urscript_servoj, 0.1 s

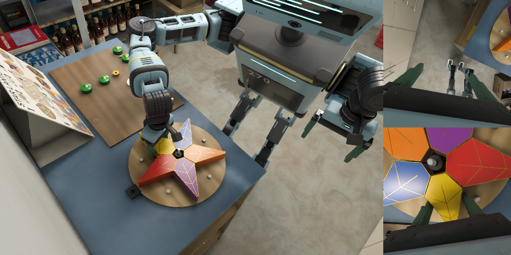R joints 125 35 -94 92 -88 88 140, 562 -180 33, 0 0 -100, 99 10 0, 68. L joints 156 57 -89 122 -58 104 -111, 377 251 238, 0 0 -100, 0 -100 0, 110. Torso joints 328. Base. Camera 934 151 784, -53 -30 -79, -59 80 9
servoj([2.1850, 0.6134, -1.6369, 1.5975, -1.5315, 1.5322, 2.4517]) # right
rq_move(97) # right
servoj([2.7311, 1.0017, -1.5619, 2.1300, -1.0159, 1.8193, -1.9403]) # left
rq_move(0) # left
set_torso([0.328])
set_base([0.000, 0.000, 0.0000])

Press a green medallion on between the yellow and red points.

servoj([2.2023, 0.6134, -1.6260, 1.5969, -1.5166, 1.5528, 2.4511]) # right
set_base([0.000, 0.000, -0.0004])
